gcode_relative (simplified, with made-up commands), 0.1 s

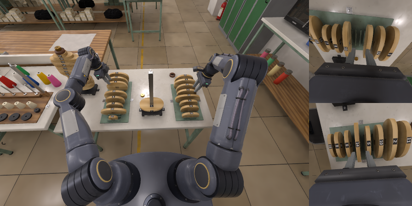R 585 -301 157, 0 26 -97, 100 0 0, 31. L 675 303 158, 0 -26 -97, 100 0 0, 31. Base. Camera 46 -2 788, 56 -2 -83, -3 -100 0

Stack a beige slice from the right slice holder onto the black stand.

T1 G91 G1 X-1.1 Y0.0 Z0.6
T2 G91 G1 X-1.3 Y-0.1 Z0.7
M100 (base) 8.9 0.0 0.0
